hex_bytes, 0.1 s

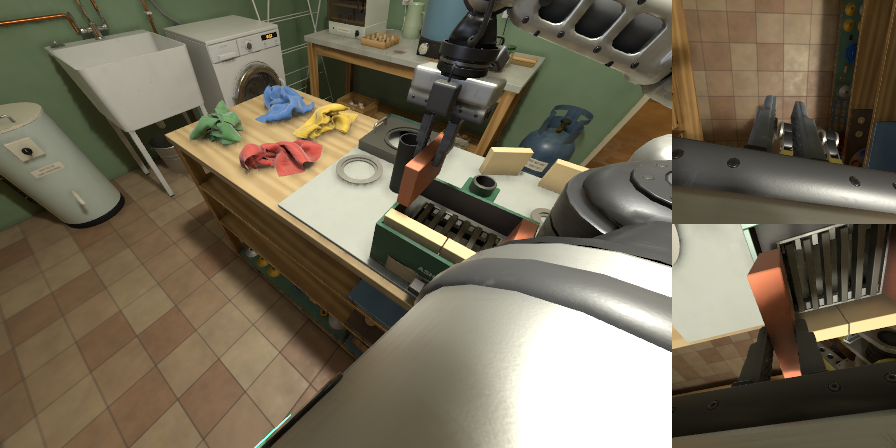R 158 236 352, -7 99 -10, 76 -1 -65, 24. L -415 185 60, -16 97 21, 78 0 62, 18. Base. Head -38 50. Camera 473, 0 77 64, 100 0 0

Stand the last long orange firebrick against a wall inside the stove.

7FD7F5804800800800E02800800800800800800D71800800800800800
